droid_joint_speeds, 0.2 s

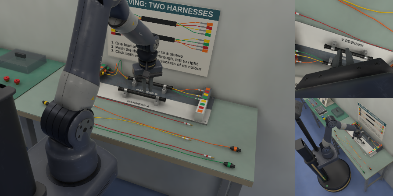R joints 5 30 97 3 44 -47, 502 -29 95, 16 2 -99, -64 76 -8, 14. Torso joints 456. Base. Camera -381 -430 691, 76 34 -55, 44 -89 6

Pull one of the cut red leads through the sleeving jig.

[0.39, 0.08, -0.11, -0.02, 0.28, -1.67, 0.88, 0.000, 0.000, 0.000, 0.00]
